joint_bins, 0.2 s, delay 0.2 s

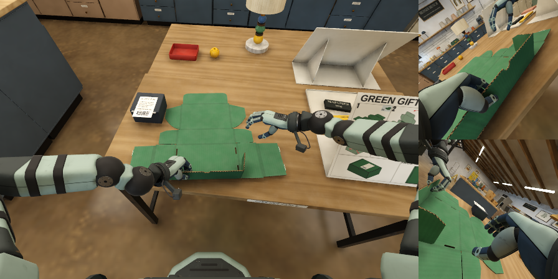R joints 102 46 35 84 -27 -32 -80, 554 -159 116, 9 51 -86, 43 75 49, 44, tips 13 11 105, 17 68 106, 3 68 106, -11 68 102. L joints 83 52 69 130 23 42 -54, 415 74 58, 0 -31 -95, -95 31 -10, 0, tips 17 -36 102, 20 -47 104, 4 -43 105, -10 -39 100. Torso joints 718. Base. Head 0 54. Camera 129 -1 661, 58 0 -81, 0 -100 0

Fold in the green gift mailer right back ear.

87 111 149 77 114 116 139 140 128 128 128 128 128 128 128 128 128 128 128 128 137 131 135 136 145 122 143 0 128 128 128 128 128 128 128 128 128 128 128 128 129 128 128 128 128 128
